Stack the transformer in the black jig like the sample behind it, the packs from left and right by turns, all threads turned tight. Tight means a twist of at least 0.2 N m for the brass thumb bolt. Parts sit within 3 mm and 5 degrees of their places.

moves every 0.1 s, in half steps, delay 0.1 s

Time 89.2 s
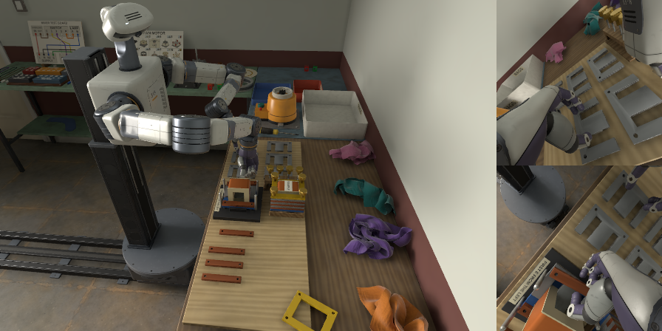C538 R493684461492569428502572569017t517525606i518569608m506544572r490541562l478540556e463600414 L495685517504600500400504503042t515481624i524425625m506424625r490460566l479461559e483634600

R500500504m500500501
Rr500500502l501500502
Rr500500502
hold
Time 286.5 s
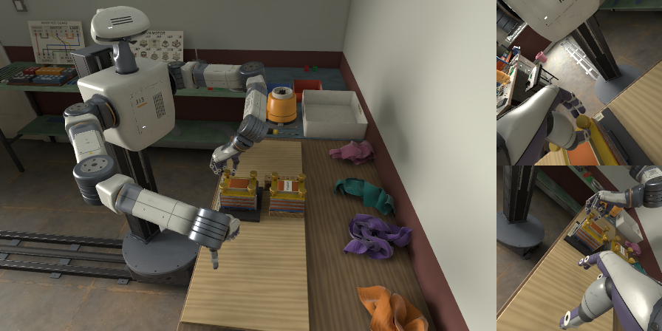C538 R480664374500600500511500599096t515490623i524603625m506605625r490540566l479539560e410615386 L480666456501600498599499488031t516477624i524430625m506431625r490458558l478459552e504608527

L502500501497382501500l501501505
L502500501499386502500r500501504e509456590
L502500501497390503500t500499500r500500502l500500503
L500498500497402501500r500500502e487418549
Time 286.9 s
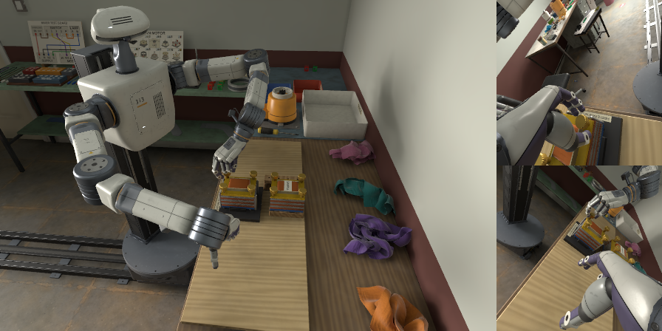C538 R480664374500600500511500599096t515490623i524603625m506605625r490540566l479539560e410615386 L480666456501600499577500564035t515479625i524429625m506428625r490460564l479460558e509602547

L499498502497420501500r500500502l500500502
L498500499497434501500l500500501e461392489
L498502499497440501500
L500500500500452500500
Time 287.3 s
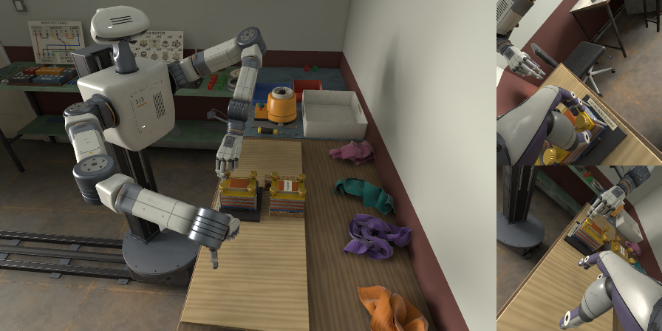C538 R480664374500600500511500599096t515490623i524603625m506605625r490540566l479539560e410615386 L480666456501600498531502595035t515478625i524429625m506428625r490460566l479461559e504584552

L499498502500468500500
L502498501500478500500e441434456
L504500500500482500500e454454466
L500502500499482502500e479480484
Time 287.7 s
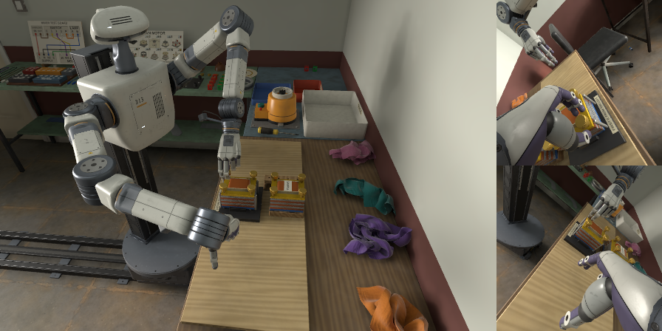C538 R480664374500600500511500599096t515490623i524603625m506605625r490540566l479539560e410615386 L480666456502600498509502600035t515478625i524429625m506428625r490460566l478461559e491564542

L496502500499482502500e521520516
L498498499499482502500e549548538
L504498502500482500500
L504498500500482500500
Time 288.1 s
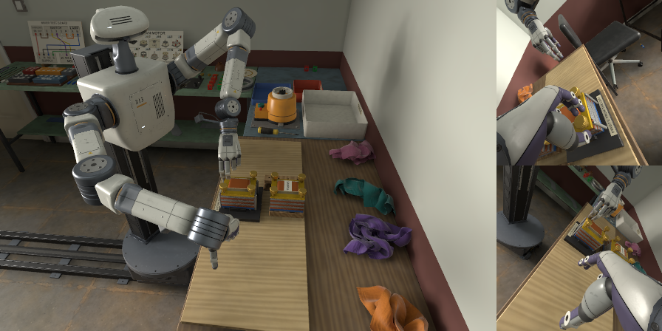C538 R480664374500600500511500599096t515490623i524603625m506605625r490540566l479539560e410615386 L480666456501600498496502600035t515478625i524429625m506428625r490460566l478461559e492565543

L499500497500482500500
L498500499500482500500
L500500500500482500500
L502500501500482500500
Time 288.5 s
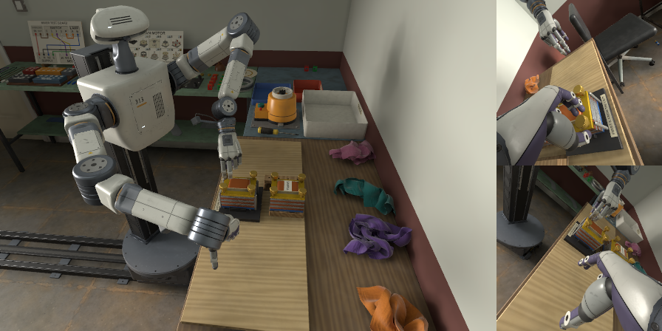C538 R480664374500600500511500599096t515490623i524603625m506605625r490540566l479539560e410615386 L480666456502600498483502599035t515478625i524429625m506428625r490460566l478461559e496570546

L500502500500460500500
L498500499499422502500e502518466
L498500499497394501500
L499500497497384501500
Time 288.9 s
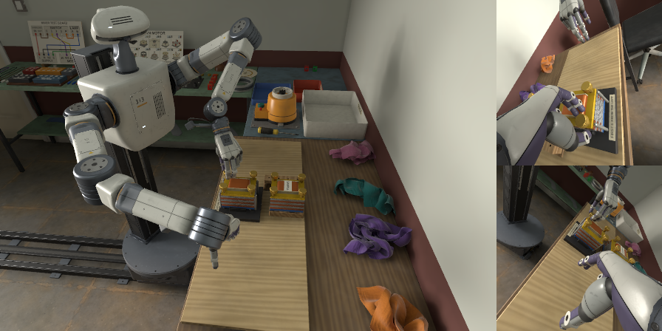C538 R480664374500600500511500599096t515490623i524603625m506605625r490540566l479539560e410615386 L480666456501600498438502578035t515478625i524429625m506428625r490460566l478461559e497575539

L499500497499384502500e495544410
L500500500499384502500
L501502503501382503500
L500502500499384502500
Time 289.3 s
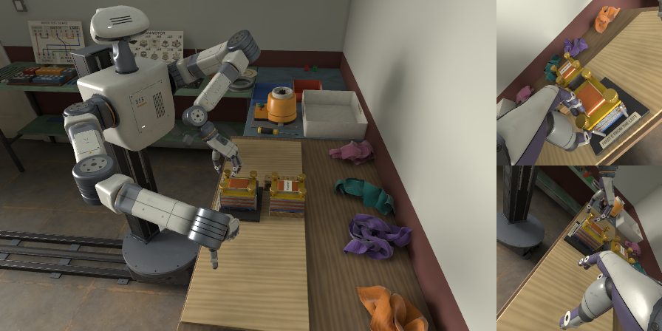C538 R480664374500600500511500599096t515490623i524603625m506605625r490540566l479539560e410615386 L480666456501600497402502518035t515478625i524429625m506428625r490460566l478461559e496581526

L496502498499384502500
L496500498499384502500t500498500i500502500
L498500499501412503500t500495500i500505500m500504500e495550463
L500500500501450503500t500495500i500505500
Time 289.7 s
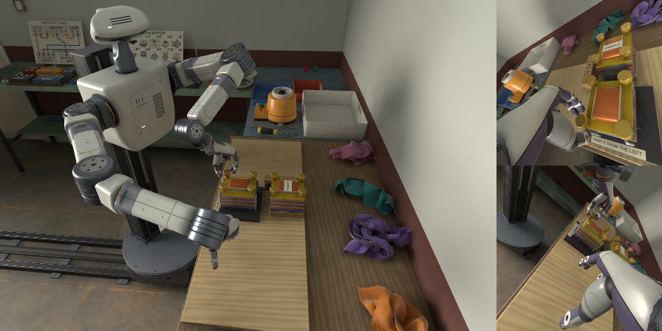C538 R480664374500600500511500599096t515490623i524603625m506605625r490540566l479539560e410615386 L480666456502600498419500441033t515477625i524430625m506428625r490460566l478461559e491587512

L501502503500482500500t500495500i500505500m500504500
Lt500495500i500505500m500504500
Lt500498500i500505500m500504500
Lt499501500i500506500m500504500
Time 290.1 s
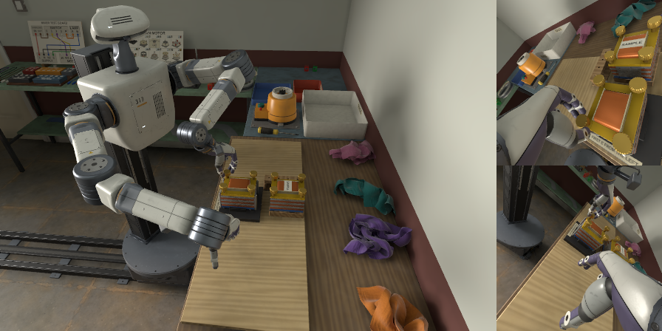C538 R480664374500600500511500599096t515490623i524603625m506605625r490540566l479539560e410615386 L480666456502600498428500430022t516472625i524435626m506434625r490460566l478461559e492592510

Li500501499m500504500
L500502500502530501500m500504500
L498502499502574501500m500505500
L501500498501604498500t501490498i499507499m500502499
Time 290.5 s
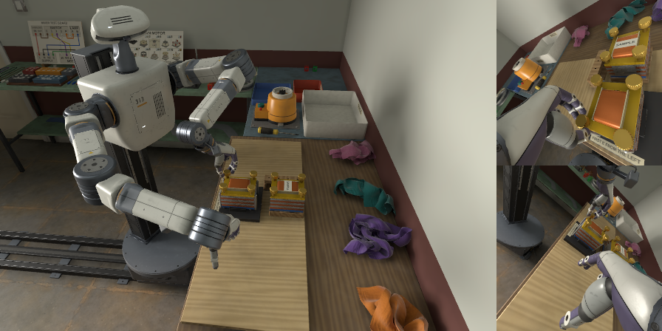C538 R480664374500600500511500599096t515490623i524603625m506605625r490540566l479539560e410615386 L480666456501600499414501449022t515474625i524435625m506438625r490460566l478461559e493591512

L501498498499614497500t502479494i498513497m500507496r500500497l500500498e525468562
L501500498501618498500t503469488i497518494m500512493l501500497
L499500497501618498500t504470488m500513493e534480590
L498498499501616498500t504470488i497518494m500514494r500500497l501499497
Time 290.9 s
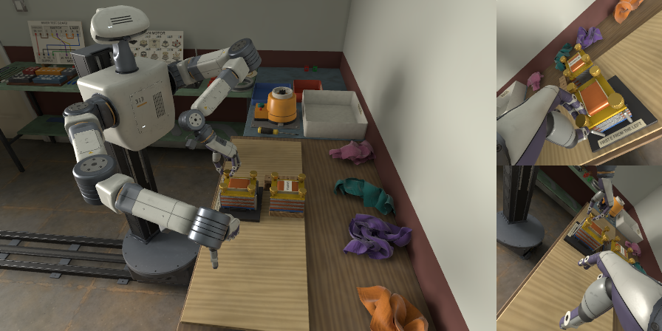C538 R480664374500600500511500599096t515490623i524603625m506605625r490540566l479539560e410615386 L480666456501600498402502519017t514470624i524438625m506438625r490460563l479461557e497586522

L498498499501616498500m499514494e533500605
L498498499501614498500t504474491i498516495m499512495r500500497l500500498
L498500499501606498500t504478492i498514495m499511495r500500497l500500498e517502587
L498500499501596498500t505473490i497516494m500512494l500500498
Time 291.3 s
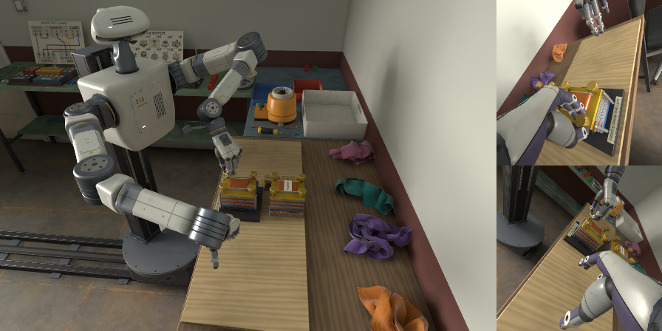C538 R480664374500600500511500599096t515490623i524603625m506605625r490540566l479539560e410615386 L480666456502600498446502584017t514470624i524438626m506438625r491460560l479460555e504586543

L497500501501578498500t505470487i496517493m500514493r500499497l500499498e495478535
L497500501500562500500t505470488l500499498
L497500501502554501500i497518493
L498500499500554500500r499499499l500499499e503508508
